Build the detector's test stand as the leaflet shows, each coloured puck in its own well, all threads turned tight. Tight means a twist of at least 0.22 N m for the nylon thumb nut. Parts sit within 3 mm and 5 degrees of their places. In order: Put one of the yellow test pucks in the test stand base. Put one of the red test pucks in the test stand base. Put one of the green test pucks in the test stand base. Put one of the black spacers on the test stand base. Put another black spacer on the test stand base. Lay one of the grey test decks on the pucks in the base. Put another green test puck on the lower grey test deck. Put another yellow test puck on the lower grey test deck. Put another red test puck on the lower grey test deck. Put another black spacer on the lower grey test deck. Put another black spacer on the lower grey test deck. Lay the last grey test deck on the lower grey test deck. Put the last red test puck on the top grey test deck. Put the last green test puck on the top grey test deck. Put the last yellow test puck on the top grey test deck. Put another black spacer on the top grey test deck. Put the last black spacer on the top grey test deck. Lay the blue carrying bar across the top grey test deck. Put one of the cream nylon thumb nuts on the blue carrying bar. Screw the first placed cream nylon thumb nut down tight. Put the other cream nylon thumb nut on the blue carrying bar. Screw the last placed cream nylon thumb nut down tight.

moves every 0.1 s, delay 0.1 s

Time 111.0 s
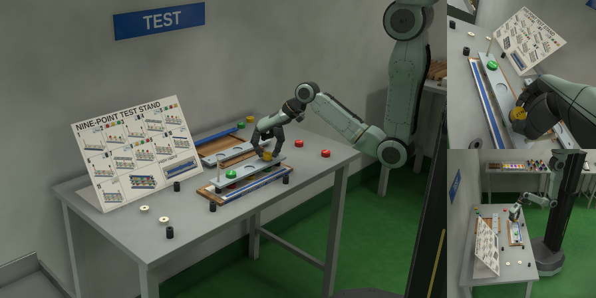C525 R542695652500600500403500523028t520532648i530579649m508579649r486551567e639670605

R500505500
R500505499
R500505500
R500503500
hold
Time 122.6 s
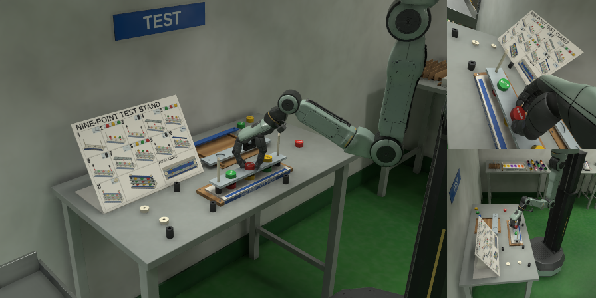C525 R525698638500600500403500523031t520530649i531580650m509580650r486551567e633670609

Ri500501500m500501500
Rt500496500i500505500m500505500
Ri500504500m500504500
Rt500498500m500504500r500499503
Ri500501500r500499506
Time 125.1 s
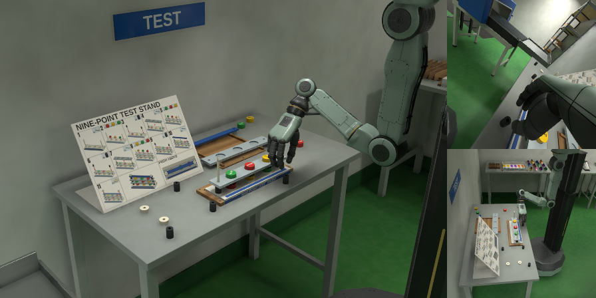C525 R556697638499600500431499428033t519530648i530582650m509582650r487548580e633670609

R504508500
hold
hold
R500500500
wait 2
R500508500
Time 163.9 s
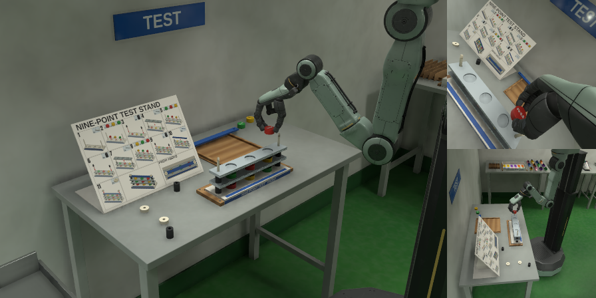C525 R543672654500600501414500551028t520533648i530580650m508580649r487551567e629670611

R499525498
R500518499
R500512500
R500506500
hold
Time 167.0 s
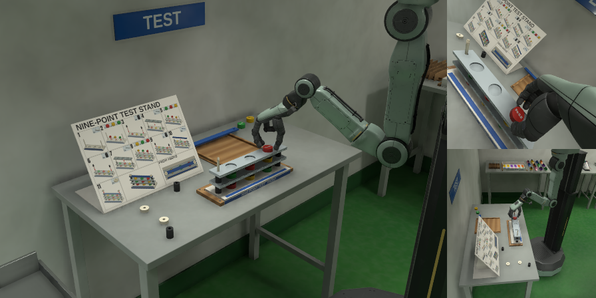C525 R542685652500600500414500550043t519526649i531587650m508587650r487548576e637670607

R497468515500502500500r500500502
R495477524500503500500
R494488534500504500500
R493500543500505499500
R492509549500505499500
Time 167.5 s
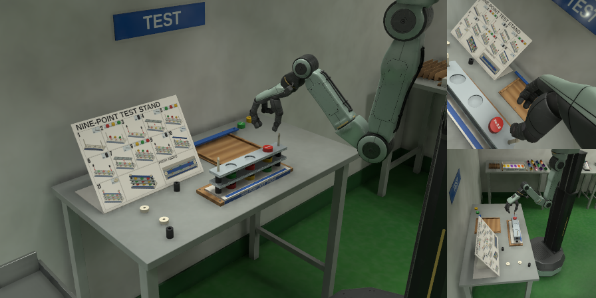C525 R540671663500600500416500554047t519524649i531589650m508589650r487549579e624669615

R491512551501506500500
R491514550501506501500
R491514549501506501500
R491514549501506500500
R491514550501505500500
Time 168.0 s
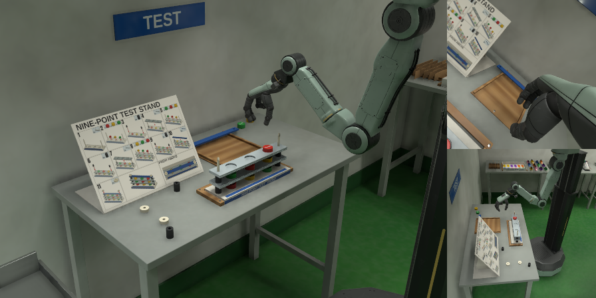C525 R535678690500600499422501563047t519524649i531589650m508589650r487549579e615667626

R491515550501505500500
R491515550501506501500
R491514550502506501500
R491514550502506500500
R491514549501506500500
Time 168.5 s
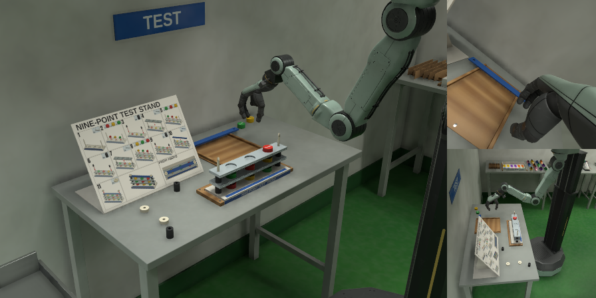C525 R530686721500600499430501571047t519524649i531589650m508589650r487549579e605660644

R491515550501506501500
R491515549502505501500
R492514548502505500500
R491513545502505500500
R492513540501505501500
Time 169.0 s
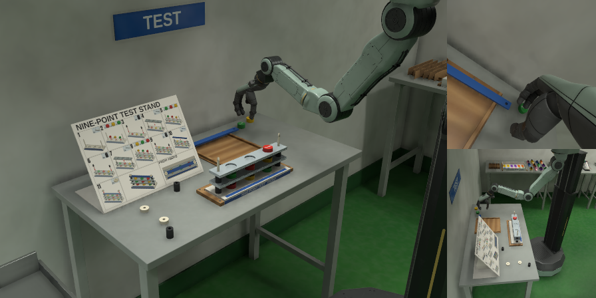C525 R526693746501600499437501577047t519524649i531589650m508589650r487549579e598651658

R494513533501504501500
R495512526502503501500
R496512519
R497511510
R498508504
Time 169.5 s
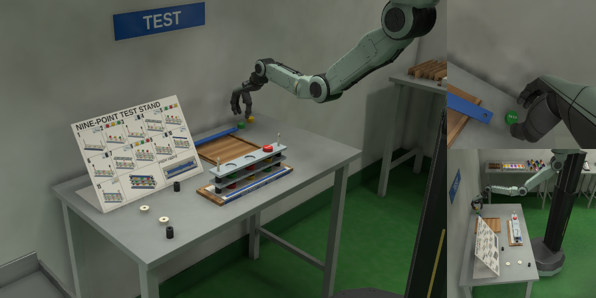C525 R523700764500600500442500581047t519524649i531589650m508589650r487549579e592638671

hold
hold
R500501499
hold
hold
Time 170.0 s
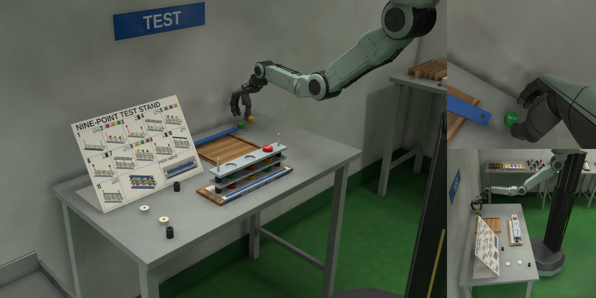C525 R522702764500600500442500581047t519524649i531589650m508589650r487549579e592638671

R500508500
R500516500
R500518499
R500515500t500502500i500499500m500498500
R500512500500500500500t500503500m500499500
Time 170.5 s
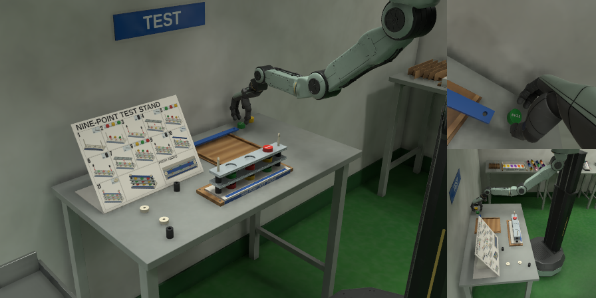C525 R522708764500600500442500581047t519524649i531589650m508589650r487549579e591637672

R500508500t501508499i500497500m500497499r500500498
R500504500t500501500i500500501m500499500r500500501
Rt500498500i500499500r500500501
hold
Rt500501500i500497500m500499500
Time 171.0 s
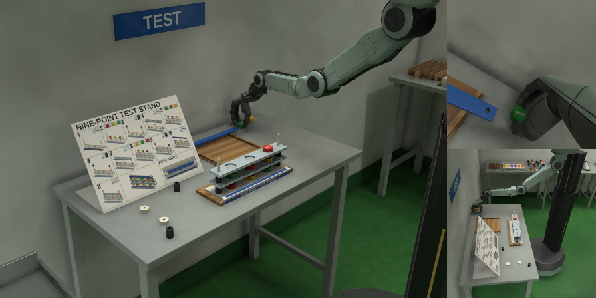C525 R522712764500600500442500581041t520527648i531587650m508587650r487549580e591635673

Rt500506500i500494500m500495500
Rt500509500i500495500m500492500
Rt500504500i500494500m500495500
Rt500503500i500495500m500495500
Ri500499499m500499499
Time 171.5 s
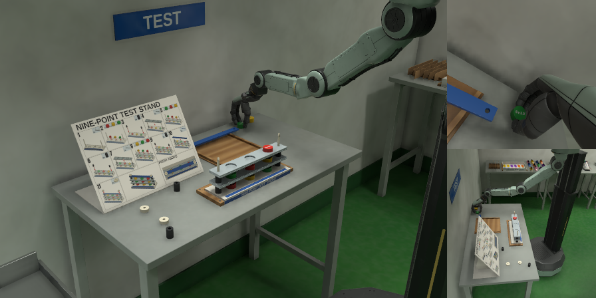C525 R522712764500600500442500581031t520531649i531581650m508581650r487549580e591636673

Rt501508498i499498499m500497499r500500497
Rt501512497i499497499m500497498r500500496
Ri499496499m500496499
Ri499494499m500495499r500500497
Rt500509498r500500497
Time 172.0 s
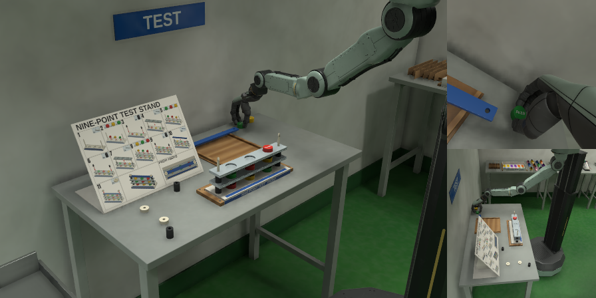C525 R522712764500600500442500581028t520533648i531581650m508581650r487549576e591636673

Rr500500497
Rm500495498r500500497
R500499499r500501497
R500490497
R500481493500499500500r500501497
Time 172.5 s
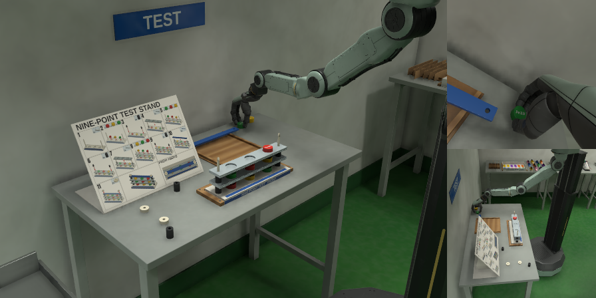C525 R522711764500600500442500581028t520533648i530580650m508580650r487549571e591637672

R500479483500497500500
R501482474500496500500t501511497i500494498m500494498r500501498
R501484468500495500500t501513497i499493498m500493498r500501498
R500487461499494499500t501514496r500502499
R500490455499493499500
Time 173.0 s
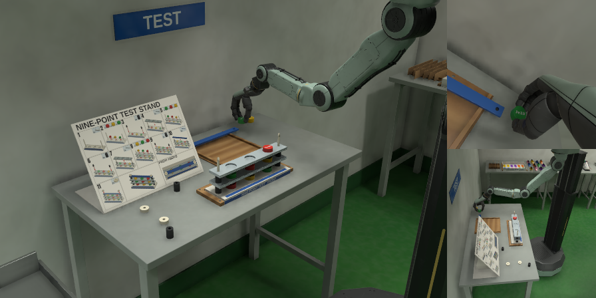C525 R523701754499600501437499578028t520533648i531580650m508580650r487551568e595646662

R501491451499493500500
R501491449499493500500
R501491448499492499500
R500492448499492499500
R500492448499492500500
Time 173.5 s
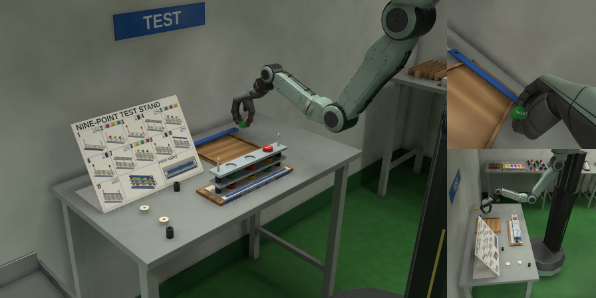C525 R523696727500600501428499569028t520533648i530580650m508580650r487552568e603658645

R501491448499492500500
R501491448499492500500
R501491448499493500500
R501492448499493499500
R500492448499492499500
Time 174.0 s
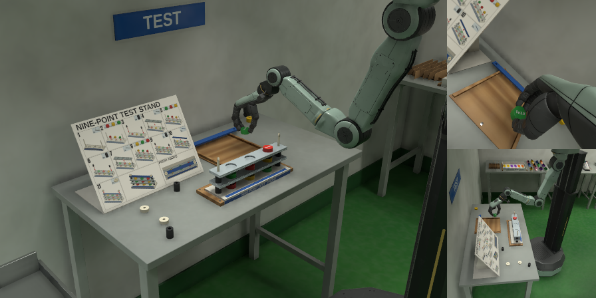C525 R524691698499600501419499558028t520533648i530580650m508580650r487552568e611665630

R500491448498492500500
R501491448498492500500
R501491449499492499500
R500491449499492499500
R500492449499493500500
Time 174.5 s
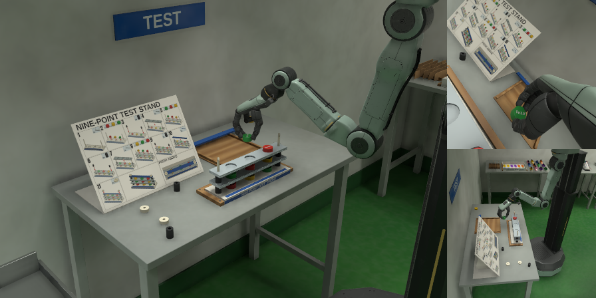C525 R525685670500600501411500546028t520533648i530580650m508580650r487552568e618668619

R501493451499493500500
R501494456499493500500
R500496462499494500500
R500500469499496500500
R500505476
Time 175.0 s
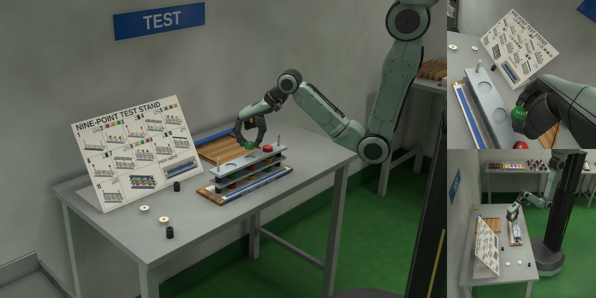C525 R525682645500600501406499534028t520533648i530580650m508580650r487552568e624669613

R500508485
R500508493
R500505498
hold
hold
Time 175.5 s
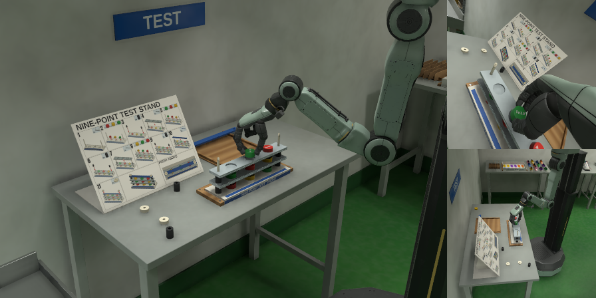C525 R526685637500600500406500533028t520533648i530580650m508580650r487552568e628670611

R500500500500499500500
R500501500
R500503500
R500505500
R500505500
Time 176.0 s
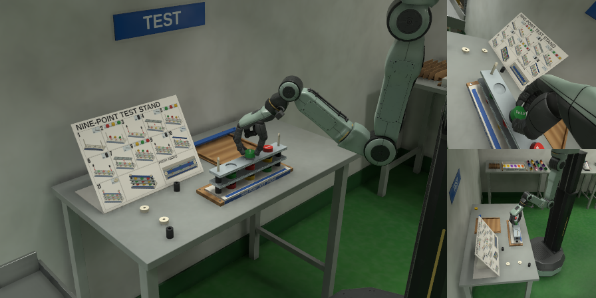C525 R526686637500600500405500532028t520533648i530580650m508580650r487552568e628670611

R500505500
R500505500
R500503500
R500501500
hold
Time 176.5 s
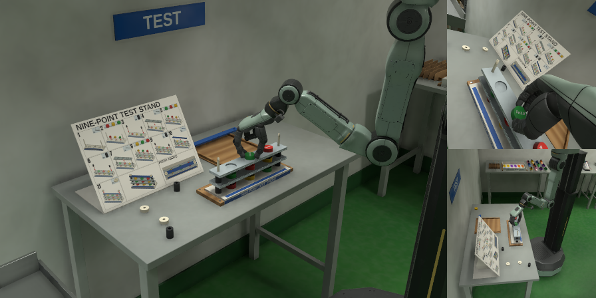C525 R525688637500600500405500532028t520533648i530580650m508580650r487552568e629670610

hold
Rt500507499i500496500m500496499
Rt500499500i500499500m500499500
Ri500501500m500501500
hold
Rt500500499i500502500m500502500
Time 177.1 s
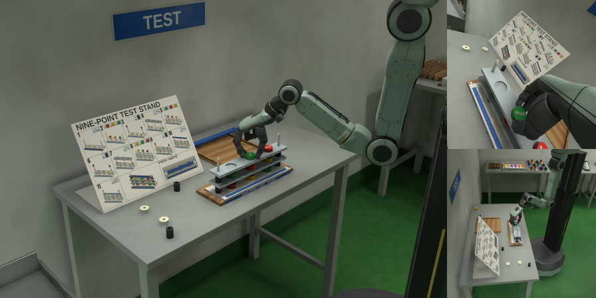C525 R525688637500600500405500532031t519531648i531581650m508581650r487552568e629670610

Rt500499500i500502500
Rt500497500i500504500m500504500
Ri500505500
hold
hold
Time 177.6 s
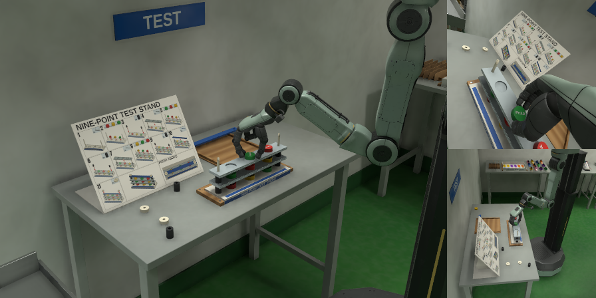C525 R525688637500600500405500532038t519528648i531586650m508585650r487552568e629670610

R500494500t500497500i499504500m500503500r500499503
R500484501t500495501i499506500m500504500r500498506
R500475506500502500500i500502500r500499506
R501470514500506500500t500497500r500499506
R501472524500509499500r500499505
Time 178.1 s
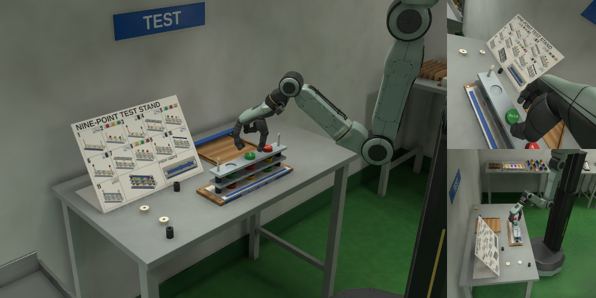C525 R526678640499600500407499536047t519524649i530590650m508589650r487550575e624669612

R502477536500511499500r500498505
R502485545500513500500
R502493549500515500500
R503497551500515499500
R503498552501515500500
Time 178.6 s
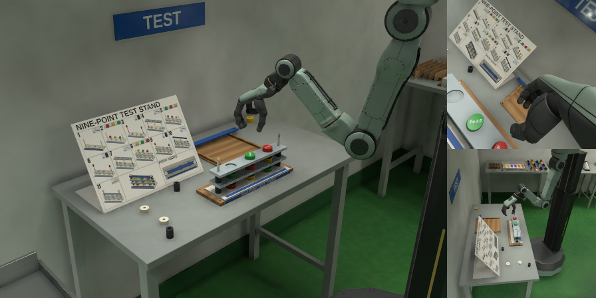C525 R527671664500600499419501558047t519523648i531590650m508589650r487548579e613667620

R502499552501514500500
R502499551501514500500
R503498551501515500500
R503498552501515500500
R502499552501515500500
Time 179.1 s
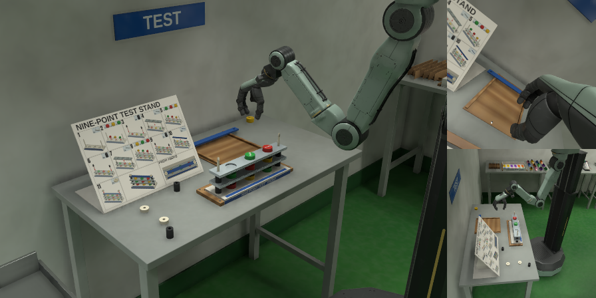C525 R528670690500600499436501577047t519523648i531590650m508589650r487548579e607665628

R502499551501515500500
R502498551501514500500
R502498552501514500500
R502499551501515500500
R503499551502515500500
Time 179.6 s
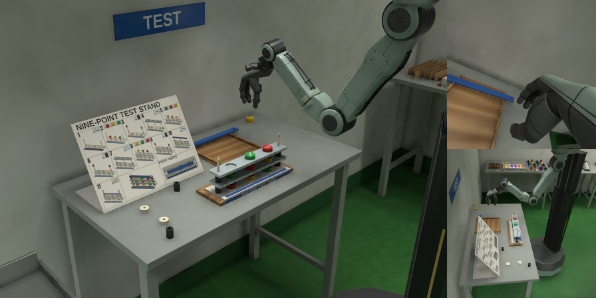C525 R530669719500600499460501591047t519523648i531590650m508589650r487548579e599658642

R502498551502515500500
R502498552501515500500
R502499552501514500500
R502499551501514500500
R502498551501514500500
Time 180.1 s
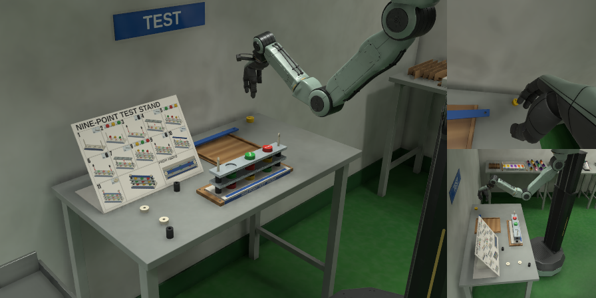C525 R531668748500600499487501599047t519523648i531590650m508589650r487548579e591647658

R502498550502514500500
R502499546502513500500
R501499540501512500500
R501498534501510500500
R500499528502507500500
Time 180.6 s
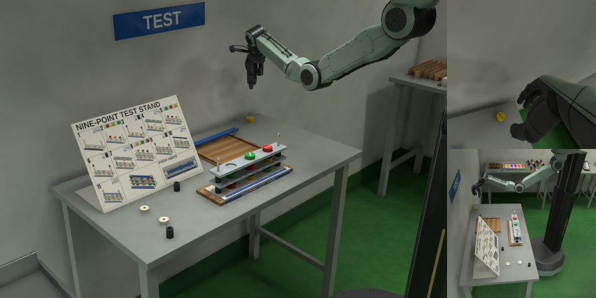C525 R533667773500600498512501599047t519523648i531590650m508589650r487548579e584629674

R500500521502505500500
R499500514
R499500508
R499500503
hold
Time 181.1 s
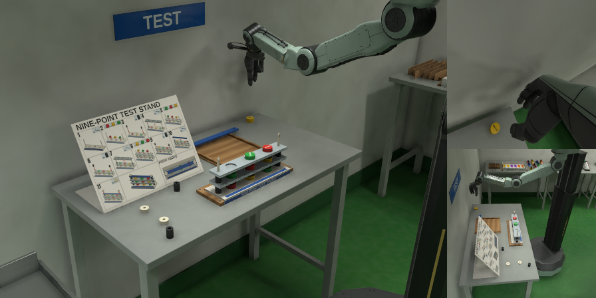C525 R533667782500600500518500598047t519523648i531590650m508589650r487548579e582618682

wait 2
R500500500
hold
R500503500
R500510500e500509500
R500517499e500517500
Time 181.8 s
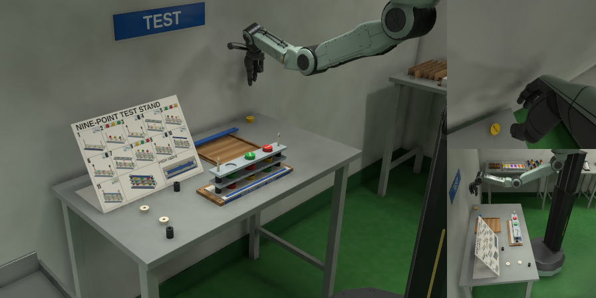C525 R533668782500600500518500598047t519523648i531590650m508589650r487548579e581618682

R500522499e500520500
R499523500e500519500
R500522500e500519500
R500519500e500519500
R500519500e500520500
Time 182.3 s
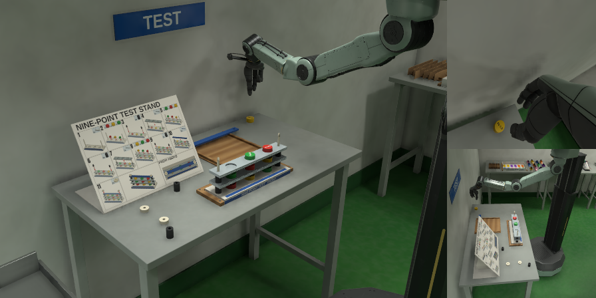C525 R533680782500600500518500598047t519523648i531590650m508589650r487548579e582630681

R500519500e500521500
R500519500e500521500
R500520500e500520500
R500520500e500520500
R500520500e500521500
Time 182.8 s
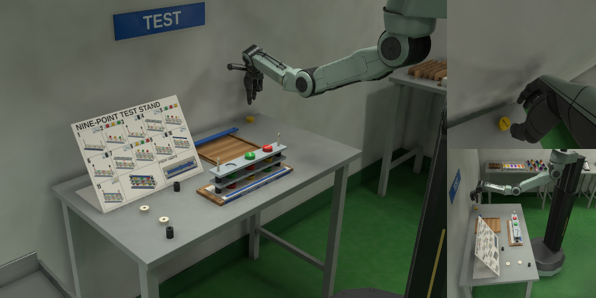C525 R533692782500600500518500598047t519523648i531590650m508589650r487548579e582642681

R500521500e500521500
R500520500e500521500
R500516499e500521500
R500509499e500516500
hold
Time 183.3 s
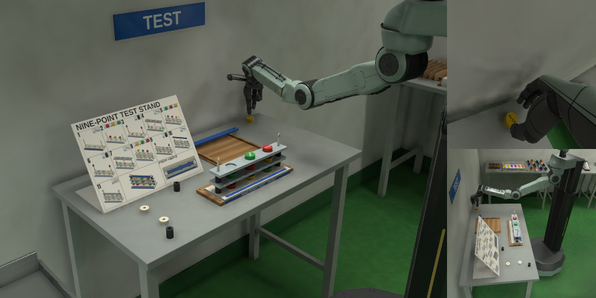C525 R533701782500600500518500598047t519523648i531590650m508589650r487548579e582651681

hold
hold
hold
R500509500
R501517500
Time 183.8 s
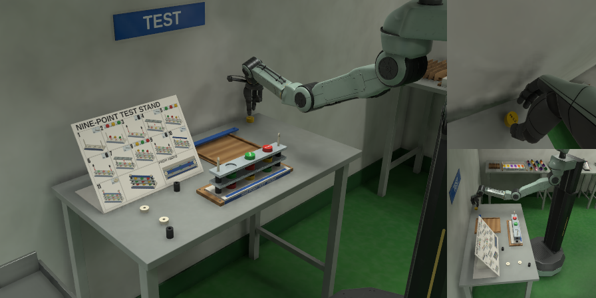C525 R533702782500600500518500598047t519523648i531590650m508589650r487548579e581653681

R501520500
R500517500t500501500i500498500m500498500
R500513499t501502500i500499500m500499500
R500509499t501507499i500497499m500496499r500500498
R500505500t500499500i501500500m500499500r500500501
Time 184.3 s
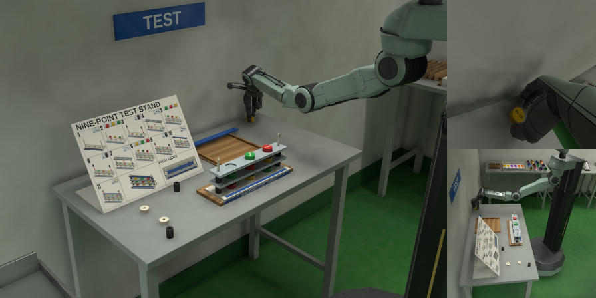C525 R533711782500600500518500598046t519524648i531588650m508588650r487548579e582654681

Rt500504500i500497500m500497500r500500499
R500500500t500498501i500500501m500501501r500500501
Rm500499500
Rt500502500i500497500m500496500
Rt500505500i500494500m500494500
Ri500494500m500495500
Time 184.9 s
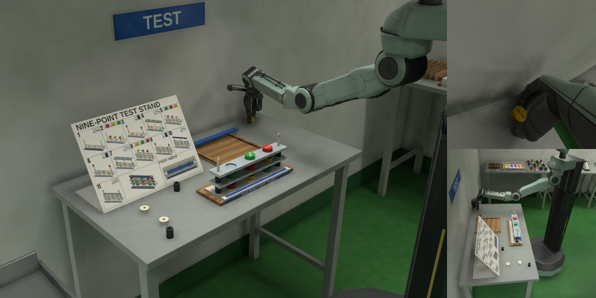C525 R533712782500600500518500598041t520526649i531586650m508585650r487548579e582654681

Rt500504500i500494500m500495500
Rt500504500i500495500m500496500
Rt500502499i500498499m500499499
Rt500509498i499497499m500497498r500500498
Rt501515496i499494498m500494497r500500496
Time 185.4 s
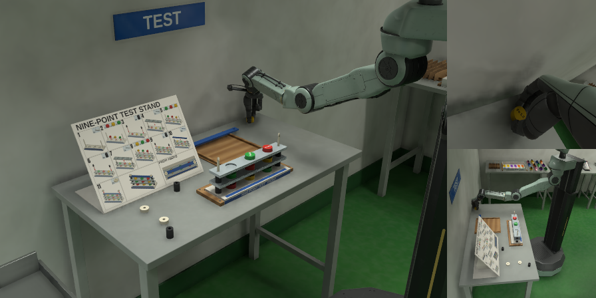C525 R533712782500600500518500598030t520530649i531579650m508579650r487548579e582654681

Rt501515496
Ri499492498m500492498r500500496
Rt501514497r500500497
Rr500500497
Rr500501497
